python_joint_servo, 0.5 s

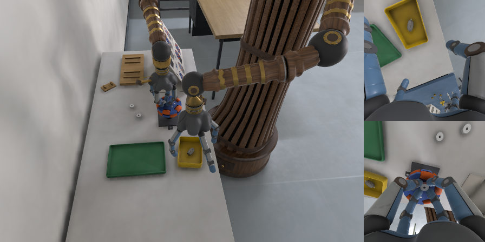R joints 38 63 -107 88 63 -73 -139, 660 -139 126, 0 0 -100, -95 -30 0, 21, tips 0 -20 179, 22 0 180, 0 21 179, -21 0 179. L joints 28 67 -97 70 61 -80 25, 791 177 183, 7 15 -99, -92 39 -1, 148, tips 0 84 179, 146 0 158, 0 -84 179, -146 0 157. Torso joints 582. Base. Camera 1259 535 991, -49 -45 -75, -69 72 2
right.servo_j([0.661, 1.106, -1.875, 1.532, 1.092, -1.278, -2.431])
right.gripper.move(0.021)
right.move_thumb(0.000, -0.020, 0.179)
right.move_index(0.022, 0.000, 0.180)
right.move_middle(0.000, 0.021, 0.179)
right.move_ring(-0.021, 0.000, 0.179)
left.servo_j([0.485, 1.165, -1.692, 1.226, 1.057, -1.389, 0.442])
left.gripper.move(0.148)
left.move_thumb(0.000, 0.084, 0.179)
left.move_index(0.146, 0.000, 0.158)
left.move_middle(0.000, -0.084, 0.179)
left.move_ring(-0.146, 0.000, 0.157)
torso.move(0.582)
base.move(0.000, 0.000, 0.000)

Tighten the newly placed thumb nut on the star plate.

right.servo_j([0.655, 1.123, -1.893, 1.530, 1.110, -1.259, -2.564])
right.gripper.move(0.002)
right.move_thumb(0.000, -0.007, 0.172)
right.move_index(0.003, 0.000, 0.169)
right.move_middle(0.000, 0.003, 0.168)
right.move_ring(-0.003, 0.000, 0.169)
left.servo_j([0.486, 1.166, -1.692, 1.227, 1.057, -1.390, 0.442])
left.move_middle(0.000, -0.083, 0.179)
left.move_ring(-0.146, 0.000, 0.158)
